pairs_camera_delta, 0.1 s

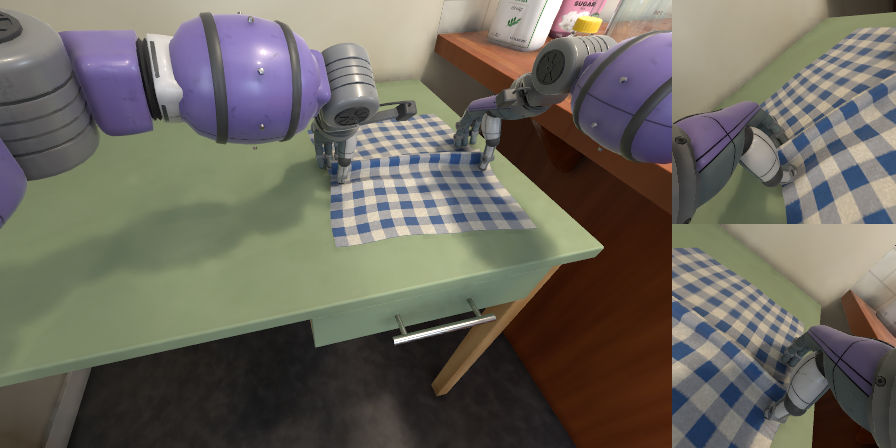R 271 -145 605, -1 69 73, -23 -71 67, 68, tips 15 3 124, 21 86 126, 4 87 125, -13 85 122. L 5 -100 562, 0 68 73, 20 72 -67, 35, tips 15 -24 123, 21 -73 125, 4 -74 125, -13 -72 122. Base. Head 6 46. Camera 1147, 0 -70 -72

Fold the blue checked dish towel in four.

R: position x=+1 y=+3 z=+4 rotation rx=+0.0 ry=+0.0 rz=+0.1 grip=-33 thumb thumb_x=+1 thumb_y=+27 thumb_z=-3 index index_x=+0 index_y=-11 index_z=-1 middle middle_x=+0 middle_y=-7 middle_z=-1 ring ring_x=+0 ring_y=-2 ring_z=+0 | L: position x=+0 y=+2 z=+2 rotation rx=-0.1 ry=+0.0 rz=+0.0 grip=+27 thumb thumb_x=+0 thumb_y=+16 thumb_z=+1 index index_x=+0 index_y=-13 index_z=+0 middle middle_x=+0 middle_y=-12 middle_z=+0 ring ring_x=+0 ring_y=-13 ring_z=+0 | base forward=+0 left=+0 turn_left=+0.0 | head pan=-0.2 tilt=+0.0
